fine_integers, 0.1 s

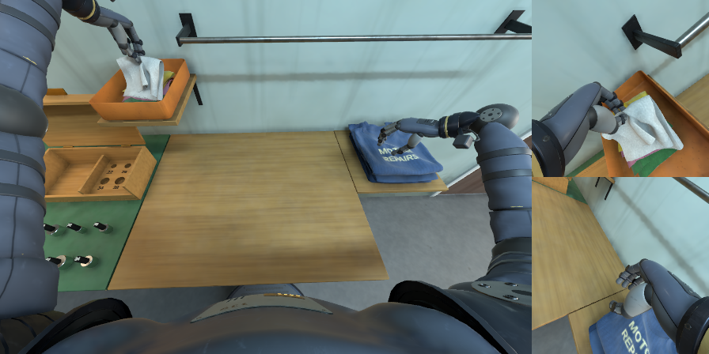R 536 -442 1022, 11 16 -98, 74 65 19, 37, tips 15 21 125, 21 72 126, 4 72 125, -12 73 122, -28 76 109. L 765 364 1219, 7 -1 -100, -99 13 -7, 0, tips 14 -43 122, 20 -58 125, 4 -59 125, -13 -54 122, -27 -56 110. Base. Head -3 54. Camera 123 -4 1453, 58 -3 -81, -5 -100 0
53560,-44186,102168,12659,28194,3073,3660,1492,2083,12455,2088,7247,12560,408,7237,12505,-1234,7338,12153,-2805,7569,10945,76473,36360,121942,-20411,23270,-762,43,1376,-4277,12197,2048,-5774,12492,421,-5864,12475,-1284,-5427,12210,-2715,-5591,10958,0,0,0,-492,9512

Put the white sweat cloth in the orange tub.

53552,-44188,102165,12659,28195,3072,3662,1499,2043,12529,2092,7154,12533,407,7233,12508,-1239,7386,12155,-2793,7635,10945,77540,36400,120727,-20282,23124,-1035,0,1680,-5272,11804,2008,-4934,12193,454,-5615,12332,-1272,-5422,12177,-2705,-5589,10959,-3,0,-1,-479,9507
